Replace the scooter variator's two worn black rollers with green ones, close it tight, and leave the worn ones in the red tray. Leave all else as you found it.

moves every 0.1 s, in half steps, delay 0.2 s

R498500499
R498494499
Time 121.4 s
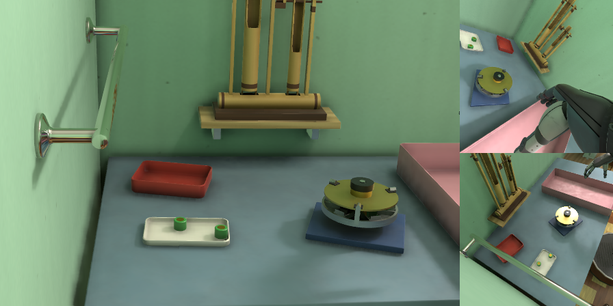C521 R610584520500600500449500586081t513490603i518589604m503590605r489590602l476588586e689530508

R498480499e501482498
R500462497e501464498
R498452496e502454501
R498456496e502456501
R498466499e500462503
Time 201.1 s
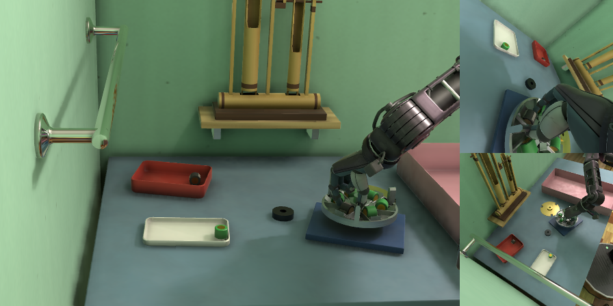C521 R556626523510599512428499570015t513520605i513559606m506537562r491534555l482533550e622557535

hold
Rt500505500i500492500
Rt500505500i501494500
Rt500503499i501494498
Rt501508497i502489496m500500499r500500499l500500499
Rt501514495i502484494m500500497r500500497l501500498
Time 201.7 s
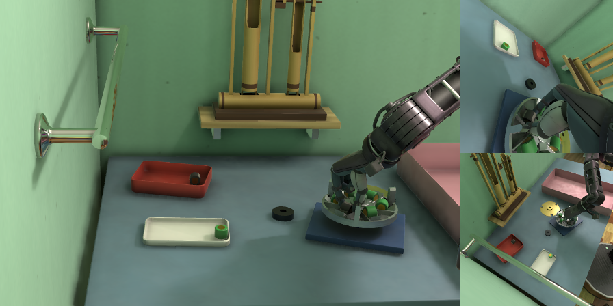C521 R556626523510599512428499570007t513525605i513552607m506537562r491534555l482533550e623557535

Rt501516495i502483494
R499494498t501515495i503484494m500500497l501500498
R499488498m500500497r500500498l501500498
R501478497r500500498
R501472497m500500497r500500498l500500498
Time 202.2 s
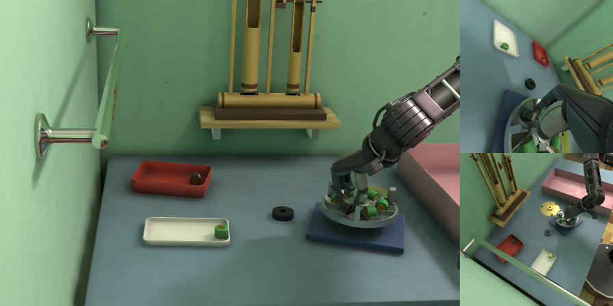C521 R556625524510599512428499570006t513526604i513551606m506537558r492534552l483533547e623557535

R491464504502498499500
R471458514505494497500m500500498r500500498l500500498
R442468528508488495500m500500498r500500498
R411492543515480493500e430478502
R390512554517476494500t502515495m500500498r500501498l500501499e409488499
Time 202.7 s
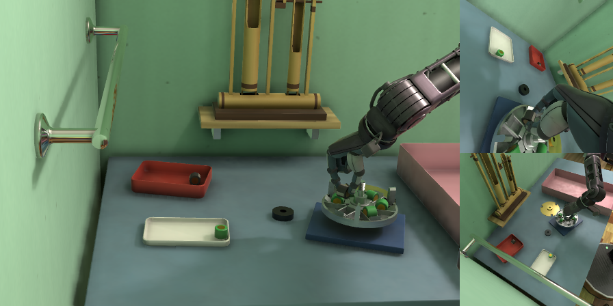C521 R551617527512598515425499566006t513526604i514551606m506537555r492533549l482533545e620552535

R382518560520474494500e404498495
R384520560521474496500e409506492
R386520559521474496500e413510487
R388520558521474499500e415518483
R386520559521474499500e414524477
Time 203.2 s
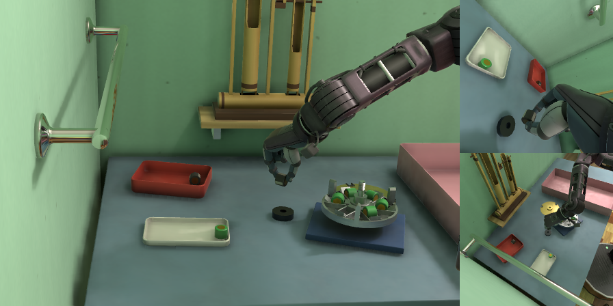C521 R522621542512594533413494548006t513526604i514551606m506537553r492534548l482534544e597551533

R386518559522474500500e411532472
R388520558522474500500e413540465
R391518556523474502500r500501499l500501499
R396520553521476503500
R412526545518480502500
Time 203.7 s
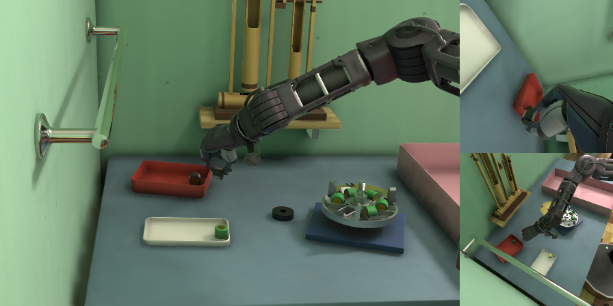C521 R493626558504586551404489526006t513526604i514551606m506537553r492535547l482534543e574560525

R443538530513488501500
R469544515507492503500e464572459
R490538507504496502500e488556474
R501526502
R502512499
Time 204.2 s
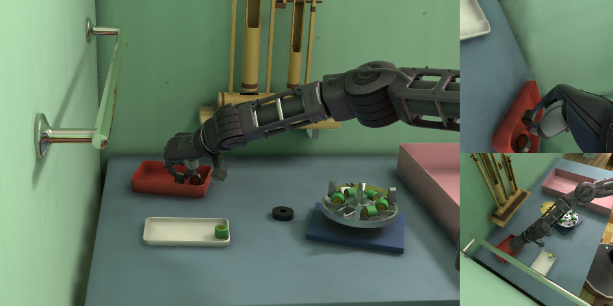C521 R479634566497581558402486515006t513526604i514551606m506537553r492535547l482535543e561576514

hold
hold
hold
Rt501509498i501490497r500501500
Rt500501500i500498500r500501500
Rt500498500i500502500r500499500
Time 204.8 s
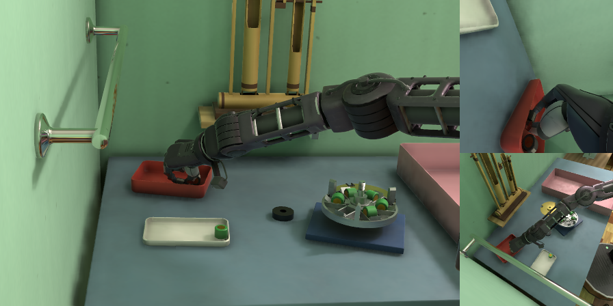C521 R479636566497581558402486515006t513526604i513551606m506537553r492535547l482535543e560578513

Rt500497500i500504500r500499500
Rt500493500i500509499m500500501r500499501l500500501
Rt500490500i500511499m500499505r500498502l501498502
Rt500494500i500507500m500499506r500499505l500499504
Rm499499506l500499503
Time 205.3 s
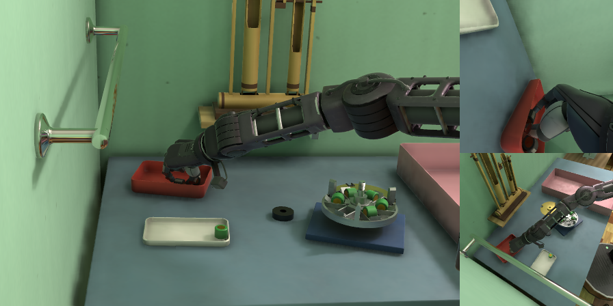C521 R479636566497581558402486515017t513519605i513560605m506537555r492534548l482534544e560578513

Ri499500500m499500505r500500503
Rr500501503l500500501
R501492497r500501503l500500501
R501476497r500500503l501500503
R503460491496504500500
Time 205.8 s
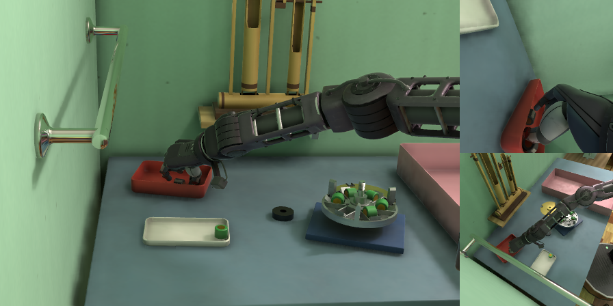C521 R479635566497581558402486515021t513516605i512563605m505536562r492534554l482533547e560577513

R511446476482514502500
R522448457469526503500
R532470439455536508500
R537494428448544515500
R539508425445548519500e545488528
